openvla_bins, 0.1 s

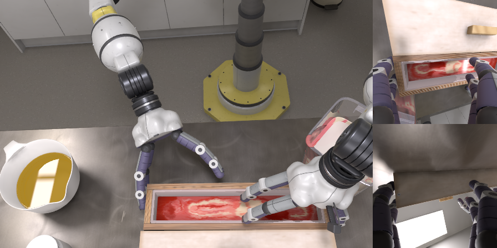R -12 181 1003, 41 91 0, 91 -41 -9, 202, tips 30 -124 232, 29 116 235, -29 116 235, -29 -125 231. L 276 231 905, -17 55 81, -98 -11 -14, 202, tips 29 117 235, 29 -125 231, -29 -126 230, -29 117 235. Camera 1032, -11 -50 -86

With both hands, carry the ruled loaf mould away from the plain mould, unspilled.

127 125 125 128 128 128 253 128 130 129 128 128 128 128 128 128 128 129 128 128 125 124 128 128 128 254 128 128 128 128 129 128 128 130 128 128 128 128
